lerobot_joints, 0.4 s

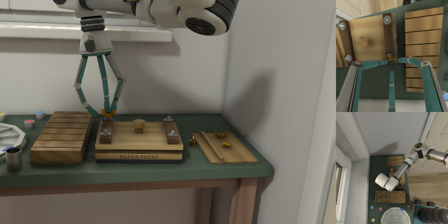R joints 48 40 -69 111 57 -103 0, 482 -199 81, -8 -16 -98, 44 88 -18, 39, tips 0 -21 198, 24 14 200, -25 14 200. Torso joints 443. Base. Camera -451 -380 380, 95 2 -30, 4 -100 5
{"j1.pos": 47.9, "j2.pos": 40.2, "j3.pos": -69.4, "j4.pos": 110.8, "j5.pos": 57.3, "j6.pos": -102.9, "j7.pos": 0.2, "grip.pos": 22, "thumb_x.pos": 0.0, "thumb_y.pos": -21.4, "thumb_z.pos": 198.0, "index_x.pos": 24.0, "index_y.pos": 14.1, "index_z.pos": 199.8, "middle_x.pos": -24.8, "middle_y.pos": 14.1, "middle_z.pos": 199.7, "t1.pos": 443.3, "forward.pos": 0.0, "left.pos": 0.0, "turn_left.pos": 0.0}

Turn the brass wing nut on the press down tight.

{"j1.pos": 46.3, "j2.pos": 40.1, "j3.pos": -69.9, "j4.pos": 114.8, "j5.pos": 56.6, "j6.pos": -104.3, "j7.pos": 3.9, "grip.pos": 26, "thumb_x.pos": 0.0, "thumb_y.pos": -31.0, "thumb_z.pos": 199.9, "index_x.pos": 24.5, "index_y.pos": 14.2, "index_z.pos": 199.3, "middle_x.pos": -24.7, "middle_y.pos": 14.0, "middle_z.pos": 199.8, "t1.pos": 443.3, "forward.pos": 0.2, "left.pos": -0.2, "turn_left.pos": 0.0}
